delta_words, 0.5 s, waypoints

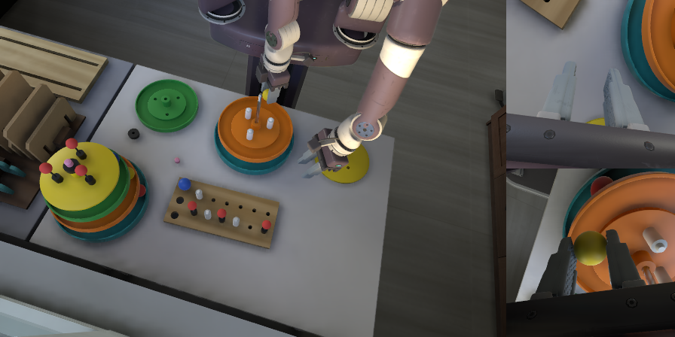R 105 754 607, -2 100 1, 36 2 -93, 34. L 201 765 373, -42 91 -7, -18 0 98, 32. Base. Camera 887, 7 90 43, 100 -8 0

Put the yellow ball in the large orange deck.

R right 2 down 28 tipaway 0 close 7 L right 0 B500500500
